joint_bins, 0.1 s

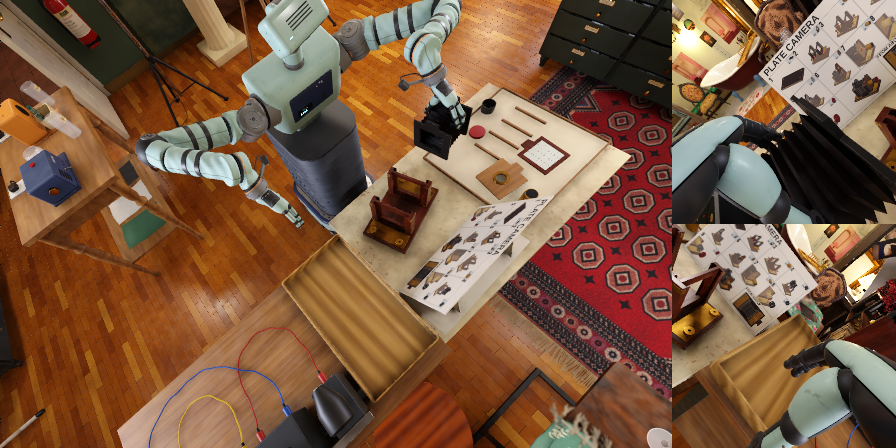R joints 63 119 -34 126 -96 65 -168, 459 -341 291, 0 0 -100, 98 17 0, 81, tips 13 -10 103, 18 89 104, 3 90 105. L joints 103 71 -58 112 110 -112 106, 556 187 307, -2 0 -100, -99 -12 2, 81, tips 18 15 102, 18 -94 102, 3 -91 105. Torso joints 144. Base. Camera 940 -363 1037, -43 12 -89, 63 75 -20

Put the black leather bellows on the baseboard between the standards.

128 128 128 128 128 128 128 255 128 128 128 128 128 128 128 128 128 137 113 119 120 129 122 143 250 128 128 128 128 128 128 128 128 128 128 128 128 128
